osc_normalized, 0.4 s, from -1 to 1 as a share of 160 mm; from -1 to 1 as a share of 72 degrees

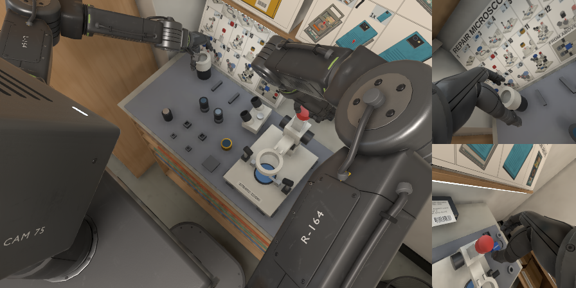R 534 -40 283, 5 -1 -100, 49 -87 3, 45, tips 12 11 104, 20 68 105, 5 68 105, -8 34 54, -18 33 48. L 560 359 144, 3 -1 -100, -98 -18 -3, 80, tips 13 7 104, 20 -86 105, 5 -85 105, -8 -34 55, -17 -33 50. Base. Camera 144 -141 883, 28 32 -91, 68 -73 -5

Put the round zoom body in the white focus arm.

[-0.174, -0.259, -0.003, -0.031, -0.026, 0.378, -0.11, 0.000, 0.000, 0.000, 0.000, 0.000, 0.000, 0.000, 0.000, 0.000, 0.000, 0.000, 0.000, 0.005, 0.000, 0.009, 0.086, 0.101, -0.078, -0.005, 0.020, 0.101, -0.97, 0.000, 0.000, 0.000, 0.000, 0.000, 0.000, 0.000, 0.000, 0.000, 0.000, 0.000, 0.000, 0.000, 0.000, 0.000, 0.000, 0.000, 0.000]
